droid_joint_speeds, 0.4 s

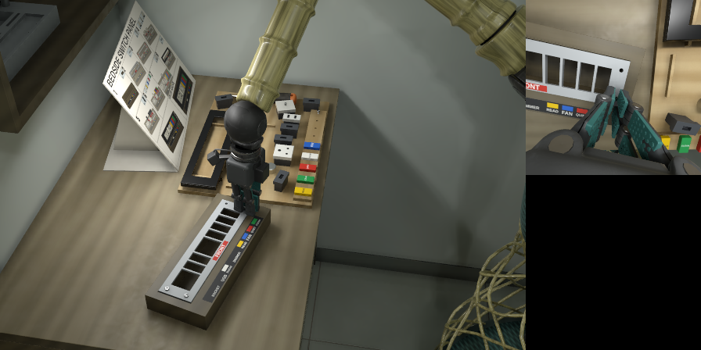R joints 135 42 18 109 -64 -48 -94, 690 -369 846, 0 0 -100, -76 -65 0, 7. Torso joints 584. Base. Camera 1052 650 1868, -28 -70 -65, -93 36 0

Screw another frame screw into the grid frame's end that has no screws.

[0.07, -0.31, -0.28, -0.04, 0.40, 0.27, 1.82, 1.00, -0.002, 0.000, 0.000, 0.000]
